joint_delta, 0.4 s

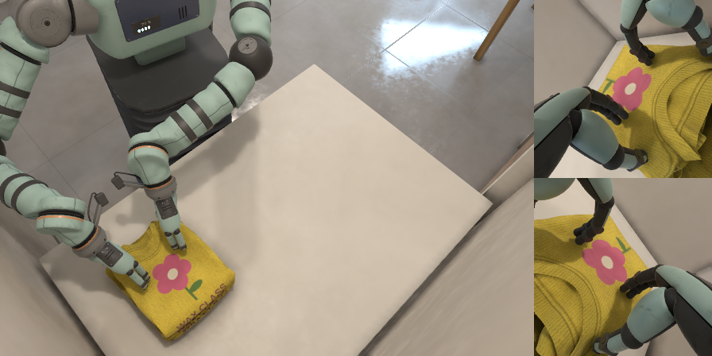R joints 31 55 -17 100 81 -78 25, 539 -308 102, 1 0 -100, 91 42 1, 66, tips 12 1 105, 18 79 105, 4 80 105. L joints 95 -4 -85 59 74 -85 111, 507 -195 102, 0 1 -100, -100 9 0, 46, tips 13 -11 104, 18 -69 105, 4 -71 105. Torso joints 241. Base. Camera 900 -225 996, -40 28 -87, 51 86 4

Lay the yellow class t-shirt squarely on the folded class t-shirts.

R497527510566501477576502t500498500i500501500m500500500 L534560489622514473551519t500511500i500491500m500493500 T501 B500500500
